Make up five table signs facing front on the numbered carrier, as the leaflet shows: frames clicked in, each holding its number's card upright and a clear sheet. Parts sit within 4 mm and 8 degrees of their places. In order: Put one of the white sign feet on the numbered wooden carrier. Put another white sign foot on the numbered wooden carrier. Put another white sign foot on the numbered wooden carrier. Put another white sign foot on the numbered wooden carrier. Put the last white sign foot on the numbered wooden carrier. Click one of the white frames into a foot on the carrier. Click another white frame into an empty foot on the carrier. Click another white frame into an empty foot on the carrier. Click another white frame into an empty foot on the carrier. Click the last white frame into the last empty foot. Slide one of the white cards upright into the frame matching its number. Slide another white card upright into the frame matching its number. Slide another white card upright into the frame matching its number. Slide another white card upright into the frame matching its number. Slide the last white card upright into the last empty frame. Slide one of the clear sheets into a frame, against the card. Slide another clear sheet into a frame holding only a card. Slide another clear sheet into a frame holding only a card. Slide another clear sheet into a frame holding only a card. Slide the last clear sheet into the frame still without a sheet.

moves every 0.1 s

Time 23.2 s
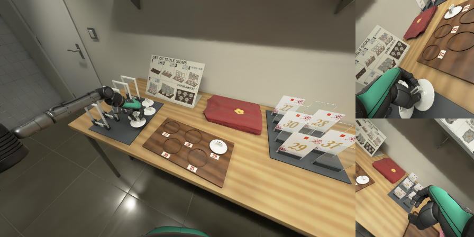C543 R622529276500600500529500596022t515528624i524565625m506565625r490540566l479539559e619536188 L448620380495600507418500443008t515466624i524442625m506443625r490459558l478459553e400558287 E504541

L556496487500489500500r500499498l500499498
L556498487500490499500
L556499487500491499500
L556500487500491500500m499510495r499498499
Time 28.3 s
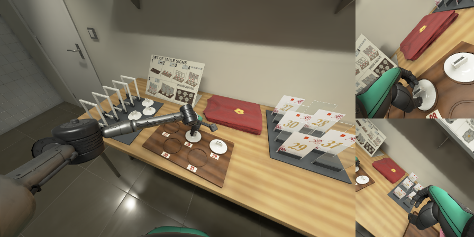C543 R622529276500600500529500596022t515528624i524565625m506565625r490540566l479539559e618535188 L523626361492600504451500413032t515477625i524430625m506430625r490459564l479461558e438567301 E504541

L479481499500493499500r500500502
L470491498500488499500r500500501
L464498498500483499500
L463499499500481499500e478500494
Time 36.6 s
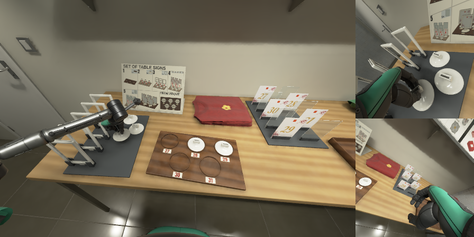C543 R622529276500600500529500596022t515528624i524565625m506565625r490540566l479539559e619535188 L429621358500600500580500440008t515465625i524441625m506442626r490459558l479460552e393562279 E504541

L528490499500516500500
L529497498500520500500r499499499l500499499
L531498498500521500500
L535499498500521500500
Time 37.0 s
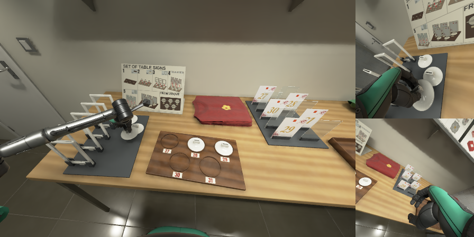C543 R622529276500600500529500596022t515528624i524565625m506565625r490540566l479539559e619535188 L441619357500600500563500422008t515465625i524441625m507442626r490458556l478458551e394561280 E504541

L539499498500521500500
L541499497500521500500
L541499497500521499500e508501508
L540500497500521499500e509500509
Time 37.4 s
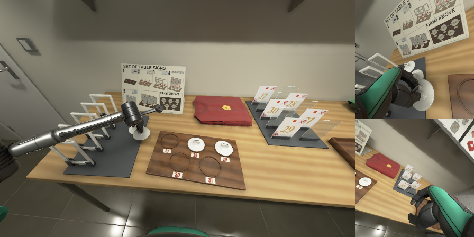C543 R622529276500600500529500596022t515528624i524565625m506565625r490540566l479539559e618535188 L457618356500600500537500407008t516465625i524441625m507442626r490458556l478458551e397563282 E504541

L539500498500521500500
L539500497500521500500
L537500498500520499500
L533501498499520499500
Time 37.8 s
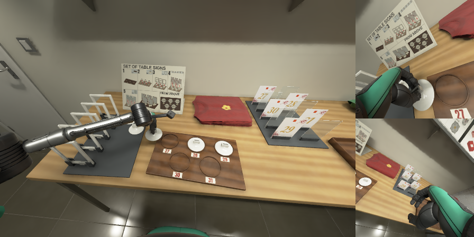C543 R622529276500600500529500596022t515528624i524565625m506565625r490540566l479539559e619535188 L473618355500600500509500400008t516465625i524441625m507442626r490458556l478458551e401564286 E504541

L530503498499520500500
L530505498500517500500
L532509497500513499500e515504509
L523515498500507499500e513505506
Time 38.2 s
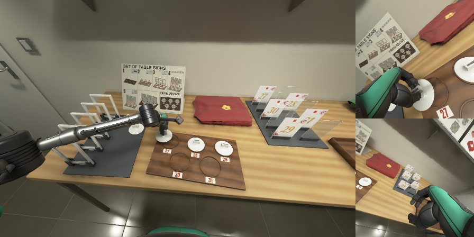C543 R622529276500600500529500596022t515528624i524565625m506565625r490540566l479539559e619535188 L485621354500600500485499401008t516465625i524441625m507442626r490458556l478458551e406565289 E504541

L511519499
L503515500
L500507500501500500500t502482493r500499500
hold
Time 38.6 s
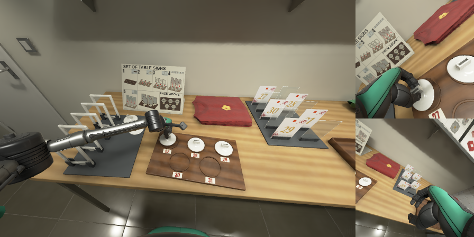C543 R622530276500600500529500596022t515528624i524565625m506565625r490540566l479539559e618536188 L488627354500600500483500401008t516465625i524441625m507442626r490457556l478458551e409567289 E504541

hold
hold
hold
hold
L505502499501500501500
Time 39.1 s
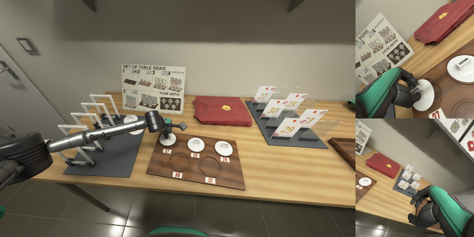C543 R622530276500600500529500596022t515528624i524565625m506565625r490540566l479539559e618536188 L488627354500600500483500401008t516465624i524441625m507442626r490457556l478458551e408567289 E504541

L510504498
L510503498501499501500
L504501499
hold
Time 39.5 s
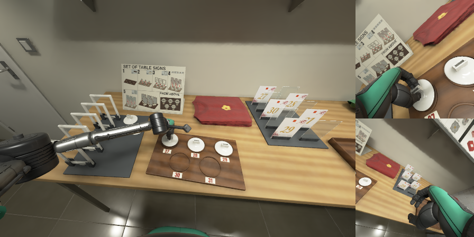C543 R622530276500600500529500596022t515528624i524565625m506565625r490540566l479539559e618536188 L491628354499600501484501401008t516465624i524441625m507442626r490457556l478458551e411569290 E504541

hold
hold
hold
hold
L500502500
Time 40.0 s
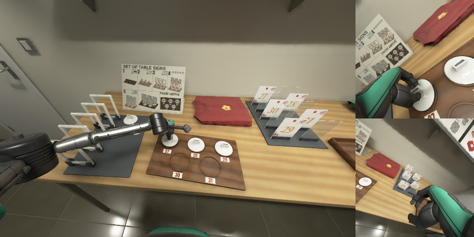C543 R622530276500600500529500596022t515528624i524565625m506565625r490540566l479539559e618536188 L491628353499600501484501401008t516465624i524441625m507442626r490457556l478458551e411569290 E504541

L499504501
L499506501
L500505500
L500505499
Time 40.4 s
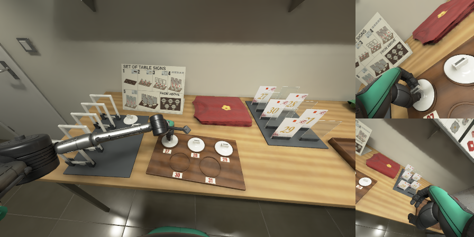C543 R622530276500600500529500596022t515528624i524565625m506565625r490540566l479539559e619536188 L491630354499600501484501401008t516465624i524441625m507442626r490457556l478458551e411569290 E504541

L500505500
L500506500
L500505500
L500499500
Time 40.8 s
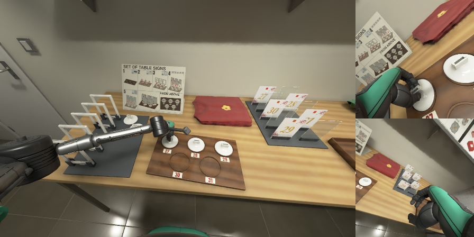C543 R622530276500600500529500596022t515528624i524565625m506565625r490540566l479539559e619536188 L491631354499600502484502401008t516465624i524441625m507442625r490457556l478458551e412570290 E504541

hold
hold
hold
hold
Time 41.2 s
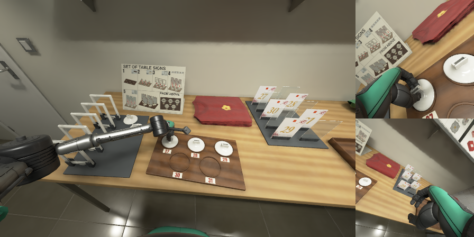C543 R622530276500600500529500596022t515528624i524565625m506565625r490540566l479539559e618536188 L491631354499600501484501401008t516465624i524441625m507442626r490457556l478458551e412570290 E504541

hold
L500499500t501490497i499504499m499506498
L500498500t500499500i500501500m500501500
Lt500501500i500499500m500499500
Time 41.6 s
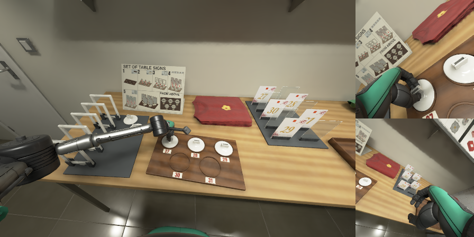C543 R622530276500600500529500596022t515528624i524565625m506565625r490540566l479539559e618536188 L491631354499600501484501401011t516467625i524440626m507442626r490457556l478458551e412570290 E504541

Lt500501500i500499500m500498500
Lt500501499i500498499m500498499
Lt500502500i500497500m500498500
Lt500507500i500492500m500492500r500501502l500501501
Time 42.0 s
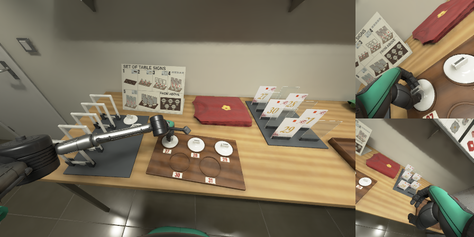C543 R622530276500600500529500596022t515528624i524565625m506565625r490540566l479539559e618536188 L491631354499600501484501401016t516469624i524437625m507439626r490457556l478458551e412570290 E504541

Lt500509500i500491500m500490500r500502506l501502505
Li500494500r500501504l500501504
Lr500503504l500500504
Lr500502504l501501504
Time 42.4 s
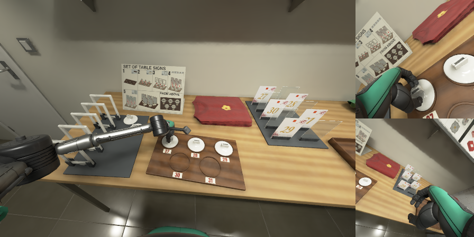C543 R622530276500600500529500596022t515528624i524565625m506565625r490540566l479539559e618536188 L491631354499600501484501401032t516477624i524430625m507429626r490460562l478460556e412570290 E504541

L499495500t499500500
L498483501m499500500l501501503
L491476504r500499502
L475480511500499500500
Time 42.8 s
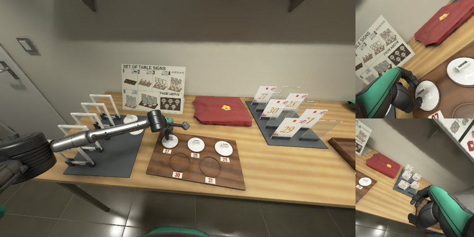C543 R622530276500600500529500596022t515528624i524565625m506565625r490540566l479539559e618536188 L489624355499600502484501401032t515477624i524430625m506429626r490460565l479461559e410568290 E504541

L460488518499498500500
L453493522499497500500
L452495523499497500500e479486490
L452497522500497500500e481486491
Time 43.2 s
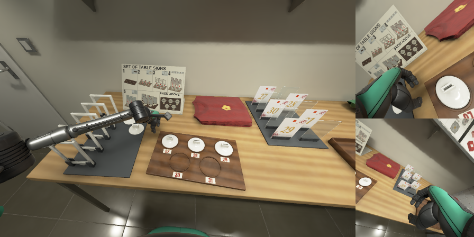C543 R622530276500600500528500596022t515528624i524565625m506565625r490540566l479539559e619536188 L470621364499600501488500401032t515477624i524430625m506429626r490460566l479461560e402563286 E504541

L452496522500497499500
L453497521500497499500
L453496522500497500500
L455497521500497500500
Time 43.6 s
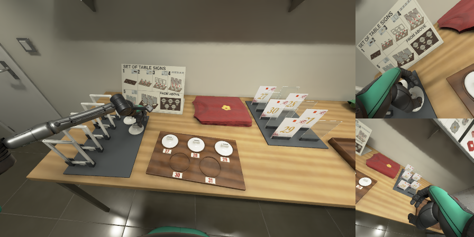C543 R622529276500600500529500596022t515528624i524565625m506565625r490540566l479539559e618536188 L451620372499600500492500400032t515477624i524430625m506429626r490460566l479461560e396559283 E504541

L461497518499497500500
L471498513
L483498508
L492499503501500500500
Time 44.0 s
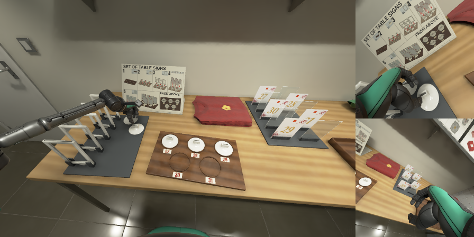C543 R622530276500600500529500596022t515528624i524565625m506565625r490540566l479539559e619536188 L441619377500600499494499400032t515477624i524430625m506429626r490460566l479461560e394558282 E504541

hold
hold
hold
hold
L500510500
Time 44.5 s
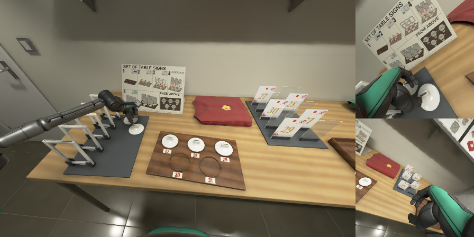C543 R622530276500600500529500596022t515528624i524565625m506565625r490540566l479539559e618536188 L441619377500600500494500400032t515477624i524430625m506429626r490460566l479461560e394558281 E504541

L500519500
L500524499
L500522500t500498500i500502500m500504500
L499521500500500499500t500495500i500505500m500506500
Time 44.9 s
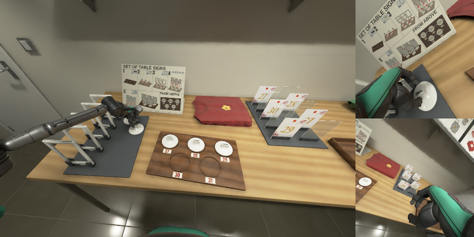C543 R622530276500600500529500596022t515528624i524565625m506565625r490540566l479539559e618536188 L441626377500600500494500400032t515477624i524430625m506429626r490460566l479461560e395561282 E504541

L499517500e503503502
L500510500t500496500i500505500m500506499
Lt500496500i500505500m500506499
Lt500496500i500505500m500505500
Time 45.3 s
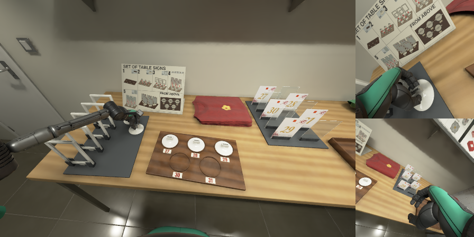C543 R622529276500600500529500596022t515528624i524565625m506565625r490540566l479539559e619536188 L441633377501600500494500400018t515471624i524437625m506438625r490460566l479461560e396562282 E504541

Lt500496500i500505500m500504500
Lt500496500i500505500m500504500
Lt500496500i500505500m500505500
Lt500499500i500501500m500501500
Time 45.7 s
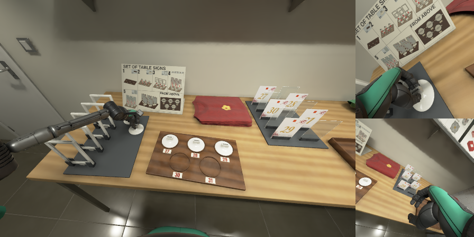C543 R622529276500600500529500596022t515528624i524565625m506565625r490540566l479539559e618536188 L441632377501600500494500400011t515468625i524442626m506442626r490460566l479461560e396562282 E504541

Lt501492498i499503499m500503498r500500499l500500499
Lt501485495i498506497m500506496r500500497l500500497
Lt502482494i498508497m500508496l501500497
Lr500500497
Li499509497m499509496r500500497l501499497
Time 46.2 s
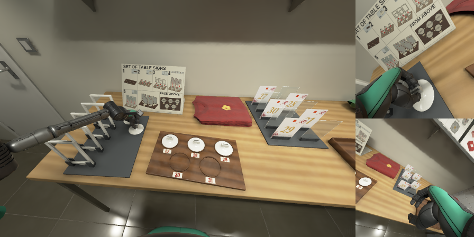C543 R622529276500600500529500596022t515528624i524565625m506565625r490540566l479539559e619536188 L441632377501600500494500400009t515466624i523442625m507442625r490460563l479461557e396562282 E504541

hold
L500497500r500500497l500500498
L500487500r500499497l500500498
L502474499
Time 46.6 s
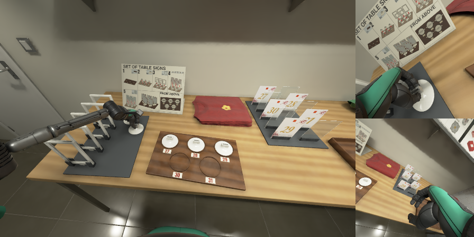C543 R622529276500600500529500596022t515528624i524565625m506565625r490540566l479539559e619536188 L441631377500600500494500400008t515466624i524443625m506443625r490460559l479460554e396561282 E504541

L512467493
L525469485500501500500t502483494m500508497r500499498l500499499
L538478477
L546488473499502500500
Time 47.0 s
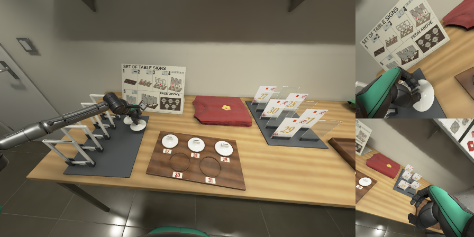C543 R622529276500600500529500596022t515528624i524565625m506565625r490540566l479539559e619536188 L449619372500600501493501400008t515466624i524443625m507442625r490458557l478459552e394558281 E504541

L551497470499502500500m499509496r499499499l500499499e508504507
L551499470500502500500
L551500470500502500500
L551500470
